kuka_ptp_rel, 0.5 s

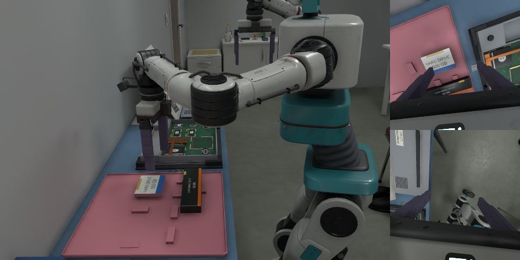R joints 141 86 -110 124 -69 112 -65, 299 -379 219, 0 0 -100, -96 -29 0, 128. L joints 81 62 -77 108 88 -96 51, 437 306 80, 0 -1 -100, 11 -99 1, 118. Torso joints 354. Base. Camera 19 1152 503, 32 -88 -35, -94 -32 -4

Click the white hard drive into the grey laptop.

L: PTP_REL {A1 -3.19, A2 5.14, A3 -0.04, A4 -3.01, A5 -1.73, A6 3.22, A7 0.72}
